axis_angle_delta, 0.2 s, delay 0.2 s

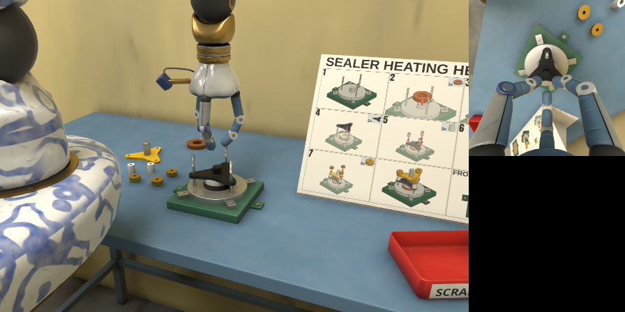R 377 -146 129, -1 1 -100, 100 3 0, 21, tips 0 -18 147, 16 9 147, -16 9 147. Base. Camera -280 -458 404, 85 35 -39, 38 -92 0

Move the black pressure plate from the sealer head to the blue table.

position: 0.0 -0.5 0.0; rotation: -0.19 0.14 -0.97 1.4; gripper: 2.1; index: 0.0 0.0 0.0; middle: 0.1 -0.1 0.0
base: 0.0 0.0 0.0
